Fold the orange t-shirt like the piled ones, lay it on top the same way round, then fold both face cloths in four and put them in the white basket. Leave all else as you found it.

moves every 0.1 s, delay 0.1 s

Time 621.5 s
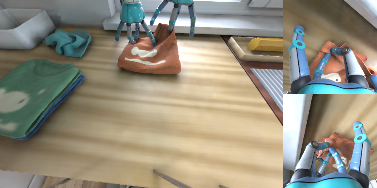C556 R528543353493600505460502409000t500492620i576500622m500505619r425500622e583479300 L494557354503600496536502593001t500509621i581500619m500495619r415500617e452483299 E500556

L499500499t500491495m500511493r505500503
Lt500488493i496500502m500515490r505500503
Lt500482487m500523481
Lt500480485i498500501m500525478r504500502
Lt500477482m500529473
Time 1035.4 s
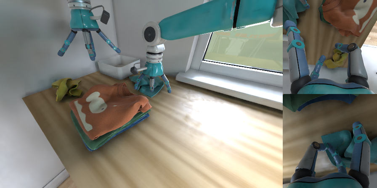C535 R513560347500600500521500598000t500495620i575500622m500503619r424500622e562488297 L457523346501600497530497405039t500526623i593500612m500474623r404500609e406462297 E500535

Rt500501502m500502504
Rt500504500m500498501
R500498499t500498500m500503501
R501496500500502500500t500497500i501500499m500503500
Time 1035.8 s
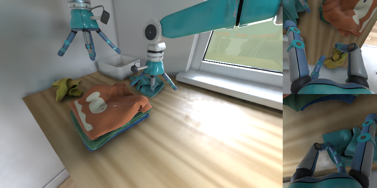C535 R514559347500600500521500598000t500494623i595500610m500506623r405500609e563488297 L457523346501600497530497405039t500526623i593500612m500474623r404500609e406462297 E500535

R502495500500504500500t500495500m500505500
R504493501500505500500t500495500m500505500
R504492501500506500500t500495500i501500499m500505500
R504493502500507500500t500492500m500508500
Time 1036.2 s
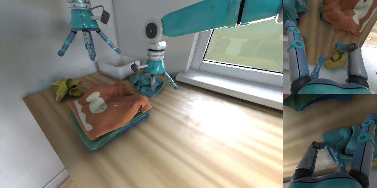C535 R514558347500600500526500597007t500490623i595500610m500510623r404500609e564487297 L457523346501600497530497405039t500526623i593500612m500474623r404500609e406462297 E500535

R504494502500508500500t500496500m500505500
R504495502500509500500t500491500m500510500
R503497501500510500500t500496500m500505500
R502500501500510500500t500491500m500510500
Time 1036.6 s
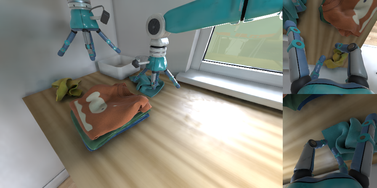C535 R516556348500600500537500593021t500483623i595500610m500517623r404500609e565486297 L457523346501600497530497405039t500526623i593500612m500474623r404500609e406462297 E500535

R501502501501510500500t500496500m500504500
R500503501501509500500t500491500m500509500
R501504500500508500500
R501504499500505500500
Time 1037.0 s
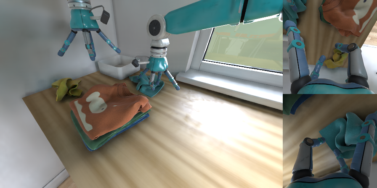C535 R517557349500600500551500586037t500474623i595500610m500525623r404500609e565487297 L457523346501600497530497405039t500526623i593500612m500474623r404500609e406462297 E500535

R500505499500502500500
R500506499
R500506499
R500505499
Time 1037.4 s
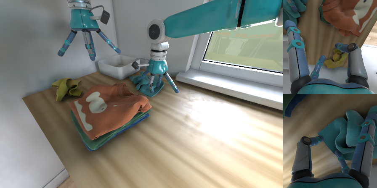C535 R517560349500600500555500584047t500469623i595500610m500530623r404500609e564489297 L457523346501600497530497405039t500526623i593500612m500474623r404500609e406462297 E500535

R500505499
R500504500
R500502500
R500500499
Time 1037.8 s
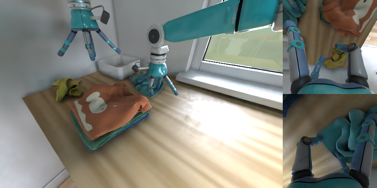C535 R517562349500600500555500584047t500469623i595500610m500530623r404500609e563490296 L457523346501600497530497405039t500526623i593500612m500474623r404500609e406462297 E500535

hold
hold
hold
R500500499
R500501499
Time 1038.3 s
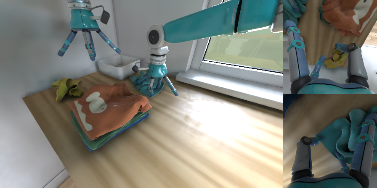C535 R517563349500600500555500584047t500469623i595500610m500530623r404500609e563491296 L457523346501600497530497405039t500526623i593500612m500474623r404500609e406462297 E500535

R500502499
R500502499
hold
R500501499i502500498
R500502499
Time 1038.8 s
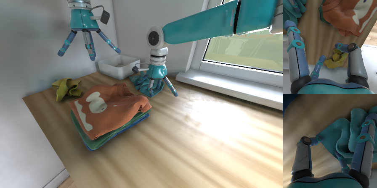C535 R517564349500600500555500584047t500469623i595500609m500530623r404500609e562491296 L457523346501600497530497405039t500526623i593500612m500474623r404500609e406462297 E500535

Ri503500497
Rm500501501
Rt500502500i502500498m500499501
Rt500505499i501500499m500495499
Rt500510497i498500502m500487496r503500503
Rt500512496i495500504m500484494r505500504
Rt500508498i493500506m500489497r505500504
Rt500503500m500496500r505500504
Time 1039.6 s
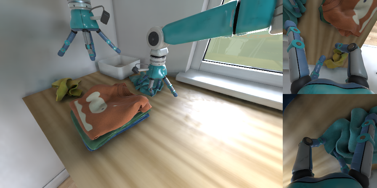C535 R517564349500600500555500584028t500478621i594500611m500520620r406500611e562491296 L457523346501600497530497405039t500526623i593500612m500474623r404500609e406462297 E500535

R500500499t500499501i495500504m500501502r505500504
Rt500498501m500503502r505500504
R500501499t500498502i498500501m500503502r503500502
Ri500500499m500504502r499500499
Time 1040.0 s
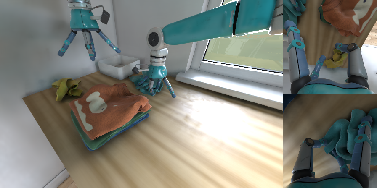C535 R517564349500600500555500584021t500481620i589500614m500516620r412500615e562492296 L457523346501600497530497405039t500526623i593500612m500474623r404500609e406462297 E500535

R501502499t500498502i502500498m500504502r496500497
R501502499i504500497r494500495
Ri505500496r493500494
Rt500497502m500504502r497500497
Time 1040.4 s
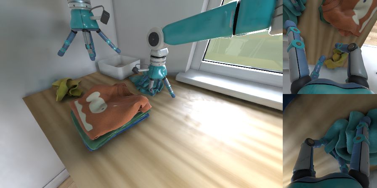C535 R517564349500600500555500584023t500481621i588500615m500518621r412500615e562492296 L457523346501600497530497405039t500526623i593500612m500474623r404500609e406462297 E500535

Rt500495502m500506502r495500496
R500501499t500493502i503500497m500507503r494500495
Rm500507503r495500496
Rt500493502m500508502
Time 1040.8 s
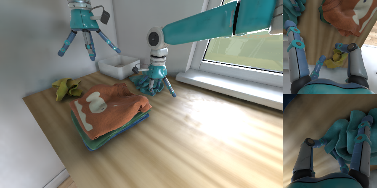C535 R517564350500600500555500584027t500479622i590500614m500520621r409500613e562491296 L457523346501600497530497405039t500526623i593500612m500474623r404500609e406462297 E500535

Rt500495502i506500495m500506502r497500497
Ri507500494m500507502r497500497
Rt500497502i508500492m500504502r497500497
Rt500502499i503500497m500497499
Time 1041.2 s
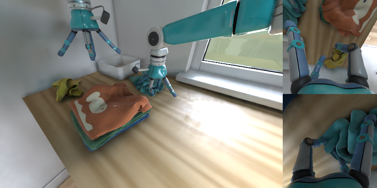C535 R517564350500600500555500584031t500477622i595500610m500522622r408500612e562491296 L457523346501600497530497405039t500526623i593500612m500474623r404500609e406462297 E500535

Rt500509497i498500501m500487495r499500499
Rt500515493i495500504m500478489r501500501
R501501499t500513494i494500504r504500503
Rt500508497i495500503m500488495r504500503
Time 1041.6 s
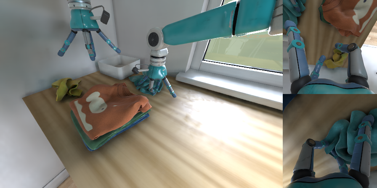C535 R517565349500600500555500584006t500488618i590500614m500508616r409500613e562492296 L457523346501600497530497405039t500526623i593500612m500474623r404500609e406462297 E500535

R500500499t500504500i497500502m500496500r504500503
Rt500502501i498500501m500499502r504500503
R500501499t500500501i499500501m500501502
Rt500500501m500502503r502500501
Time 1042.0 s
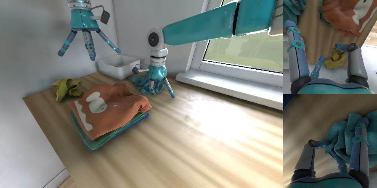C535 R517564350500600500555500584005t500489620i585500617m500507617r414500617e562492296 L457523346501600497530497405039t500526623i593500612m500474623r404500609e406462297 E500535

Ri501500499m500502503r500500499
Rt500499501i502500499m500503502r497500498
Rt500496502i506500495m500506503r490500493
Rt500493503m500509504r491500493
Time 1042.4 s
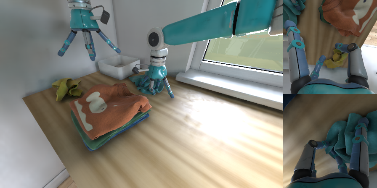C535 R517564350500600500555500584006t500489620i586500617m500509619r416500618e562492296 L457523346501600497530497405039t500526623i593500612m500474623r404500609e406462297 E500535

Rt500492503i511500491m500509503r490500492
R500502498t500491503i511500490m500510503r493500494
R500502498t500493504i510500491m500508504r493500494
Ri504500497m500508504r497500497
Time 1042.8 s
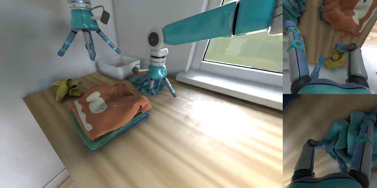C535 R517564350500600500555500584015t500485621i594500610m500514621r406500611e562492296 L457523346501600497530497405039t500526623i593500612m500474623r404500609e406462297 E500535

Rt500501501i501500499m500498500r499500499
R500502498t500507497i497500503m500489495r502500502
Rt500509495i495500504m500486493r505500504
R501501499t500510494i495500504m500485491
